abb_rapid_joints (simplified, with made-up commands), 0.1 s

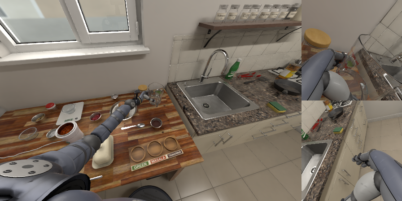R joints -46 39 71 130 71 -64 76, 352 -512 313, 67 47 -58, 46 -87 -18, 96, tips 15 -12 123, 21 106 124, 4 106 125, -13 107 122, -28 104 102. L joints 29 24 -25 71 60 -19 47, 720 168 137, 44 -83 -35, -88 -47 0, 96, tips 14 12 123, 21 -110 122, 4 -105 125, -13 -102 122, -28 -101 104. Torso joints 821. Base. Head 16 44. Camera 130 23 677, 69 20 -69, 28 -96 0
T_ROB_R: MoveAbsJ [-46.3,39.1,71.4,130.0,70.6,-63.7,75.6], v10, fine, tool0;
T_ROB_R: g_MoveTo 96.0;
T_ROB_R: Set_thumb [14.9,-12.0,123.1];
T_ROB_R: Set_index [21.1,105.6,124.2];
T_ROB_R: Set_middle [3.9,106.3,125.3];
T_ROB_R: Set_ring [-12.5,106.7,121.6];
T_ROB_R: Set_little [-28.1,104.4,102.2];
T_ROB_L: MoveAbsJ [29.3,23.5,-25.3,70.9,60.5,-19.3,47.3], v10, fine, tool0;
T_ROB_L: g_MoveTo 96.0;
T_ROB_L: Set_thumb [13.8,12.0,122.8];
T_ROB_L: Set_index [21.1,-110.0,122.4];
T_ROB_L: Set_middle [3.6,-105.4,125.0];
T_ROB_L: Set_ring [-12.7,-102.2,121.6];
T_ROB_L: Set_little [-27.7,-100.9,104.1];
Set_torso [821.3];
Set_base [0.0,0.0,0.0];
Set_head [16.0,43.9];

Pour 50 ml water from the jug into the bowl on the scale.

T_ROB_R: MoveAbsJ [-46.3,39.0,71.5,130.0,70.7,-63.7,75.6], v10, fine, tool0;
T_ROB_L: MoveAbsJ [21.9,24.0,-14.8,82.1,44.6,-25.1,60.5], v500, fine, tool0;
T_ROB_L: g_MoveTo 89.8;
T_ROB_L: Set_thumb [19.6,-36.0,124.8];
T_ROB_L: Set_index [19.1,-79.9,128.5];
T_ROB_L: Set_middle [4.4,-91.7,125.9];
T_ROB_L: Set_ring [-12.6,-102.0,122.1];
T_ROB_L: Set_little [-27.6,-101.4,104.4];
